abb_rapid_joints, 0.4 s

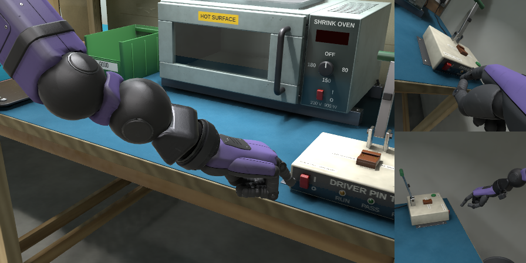R joints -4 10 48 -36 -12 -23, 435 206 36, 18 21 -96, 62 73 27, 0, tips 33 78 95, 29 111 116, 5 29 74, -8 26 69, -19 29 65. Torso joints 498. Camera 656 -301 385, -49 77 -40, 84 54 1
MoveAbsJ [-4.0,9.7,47.9,-35.8,-12.2,-22.9], vmax, fine, tool0;
g_MoveTo 0.0;
Set_thumb [33.2,77.8,94.6];
Set_index [29.3,110.6,115.6];
Set_middle [5.4,28.6,74.1];
Set_ring [-8.0,26.0,68.5];
Set_little [-19.2,28.8,64.8];
Set_torso [497.9];

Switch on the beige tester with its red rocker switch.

MoveAbsJ [-9.7,14.0,38.0,-31.0,-5.8,-23.2], vmax, fine, tool0;
Set_thumb [33.2,77.6,94.8];
Set_middle [5.4,28.5,74.0];
Set_ring [-8.8,25.7,68.8];
Set_little [-18.4,29.2,65.1];
